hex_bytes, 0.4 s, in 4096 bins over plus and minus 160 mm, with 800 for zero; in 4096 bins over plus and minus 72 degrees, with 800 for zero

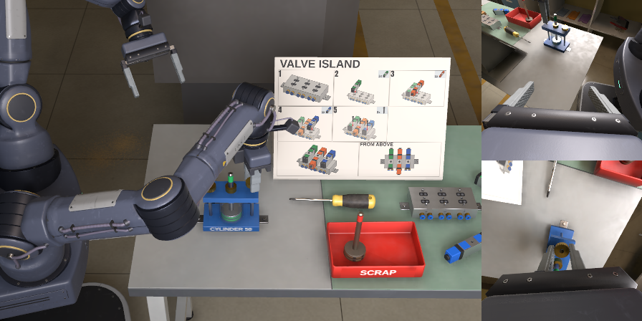R 21 1109 1131, 0 100 0, 31 0 -95, 28. L -208 1058 1420, 35 65 -67, -91 6 -41, 110. Base. Camera 2037, 0 68 73, 100 0 0

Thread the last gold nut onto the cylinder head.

7FB7FB866800800800FFF800800800800800800000800800800
